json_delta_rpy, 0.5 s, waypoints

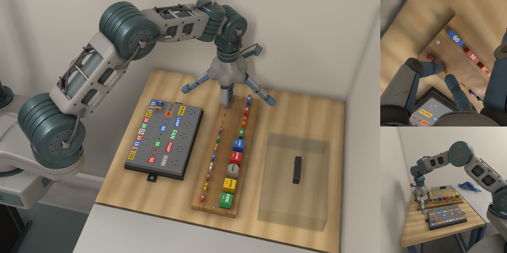R 553 345 850, 6 -1 -100, -1 -100 1, 13, tips 0 -16 158, 124 0 138, 0 16 157, -124 0 138. Base. Camera 675 -619 1833, -15 64 -75, 97 24 1

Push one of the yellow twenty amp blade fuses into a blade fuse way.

{"arm": {"position": {"x": 0.1, "y": 0.5, "z": -4.2}, "rotation": {"roll": 0.2, "pitch": -0.4, "yaw": 0.1}, "grip": 0.02, "thumb": {"thumb_x": 0.0, "thumb_y": 6.0, "thumb_z": 0.0}, "index": {"index_x": 0.3, "index_y": 0.0, "index_z": -0.2}, "middle": {"middle_x": 0.0, "middle_y": -4.0, "middle_z": 0.0}, "ring": {"ring_x": -0.1, "ring_y": 0.0, "ring_z": -0.5}}, "base": {"forward": 0.1, "left": 0.0, "turn_left": 0.0}}
